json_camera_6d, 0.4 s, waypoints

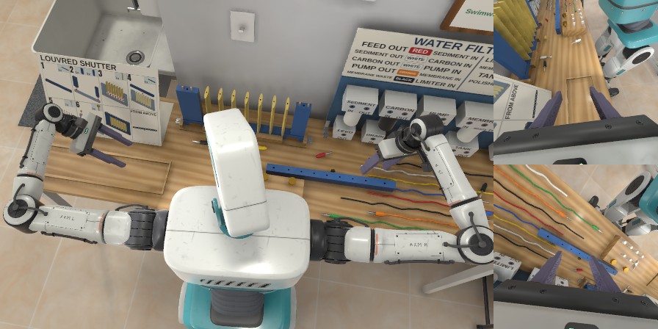R 397 9 1239, -21 39 90, -94 16 -29, 70. L -406 -36 1332, 66 41 63, -15 90 -42, 70. Base. Camera 2106, 0 -42 -91
{"right": {"position": [0.397, 0.009, 1.239], "rotation": [0.262, 0.905, -0.336, -0.942, 0.164, -0.293], "gripper": 0.070}, "left": {"position": [-0.406, -0.036, 1.332], "rotation": [0.739, -0.177, -0.650, -0.153, 0.895, -0.418], "gripper": 0.070}, "base": [0.000, 0.000, 0.000]}

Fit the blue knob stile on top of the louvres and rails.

{"right": {"position": [0.290, 0.037, 1.338], "rotation": [0.618, 0.751, -0.233, -0.720, 0.421, -0.552], "gripper": 0.070}, "left": {"position": [-0.406, -0.037, 1.332], "rotation": [0.740, -0.176, -0.649, -0.154, 0.895, -0.418], "gripper": 0.070}, "base": [0.000, 0.000, 0.000]}
